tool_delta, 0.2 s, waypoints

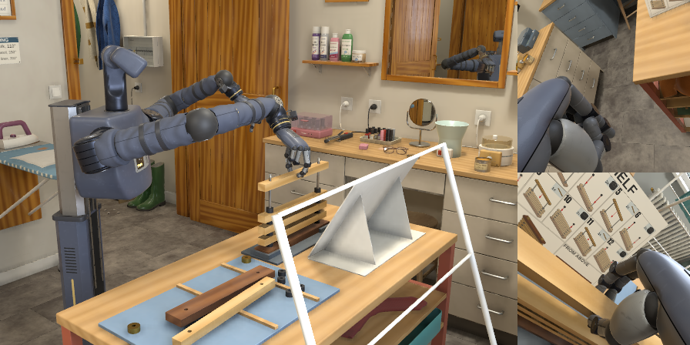R 116 455 1681, -8 99 -11, 78 -1 -63, 22, tips 15 28 124, 23 65 125, 6 65 125, -10 43 56, -22 42 51. L -29 413 2176, 3 100 -1, -99 3 17, 0, tips 21 -44 80, 17 -47 124, 6 -44 74, -10 -40 66, -22 -39 60. Base. Camera 687, 0 26 97, 100 0 0

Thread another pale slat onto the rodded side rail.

R501500505500500500485t503527490i499485495m500488495r500499500l500500500 L500500500t500500500i499499500m500501501r500500500l500500500 B500500500
